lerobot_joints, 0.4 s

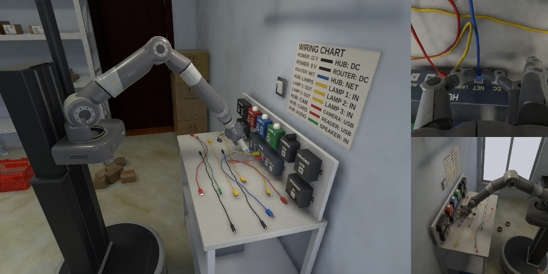R joints -31 54 -16 90 14 8 -88, 773 210 50, 53 3 -85, -10 100 -2, 8, tips 0 -18 159, 30 106 172, 0 13 162, -30 105 172. Torso joints 780. Camera 507 -860 671, 4 89 -45, 100 -4 -1
{"j1.pos": -31.3, "j2.pos": 53.5, "j3.pos": -16.4, "j4.pos": 90.4, "j5.pos": 13.9, "j6.pos": 8.2, "j7.pos": -88.3, "grip.pos": 5, "thumb_x.pos": 0.0, "thumb_y.pos": -17.9, "thumb_z.pos": 159.2, "index_x.pos": 30.3, "index_y.pos": 105.8, "index_z.pos": 171.7, "middle_x.pos": 0.0, "middle_y.pos": 13.0, "middle_z.pos": 161.5, "ring_x.pos": -30.3, "ring_y.pos": 105.3, "ring_z.pos": 172.1, "t1.pos": 780.3}

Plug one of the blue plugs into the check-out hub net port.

{"j1.pos": -30.9, "j2.pos": 55.0, "j3.pos": -16.6, "j4.pos": 87.7, "j5.pos": 13.4, "j6.pos": 9.5, "j7.pos": -88.4, "grip.pos": 0, "thumb_x.pos": 0.0, "thumb_y.pos": -8.9, "thumb_z.pos": 154.2, "index_x.pos": 30.3, "index_y.pos": 107.1, "index_z.pos": 170.9, "middle_x.pos": 0.0, "middle_y.pos": -1.0, "middle_z.pos": 153.5, "ring_x.pos": -30.3, "ring_y.pos": 108.2, "ring_z.pos": 170.1, "t1.pos": 780.3}
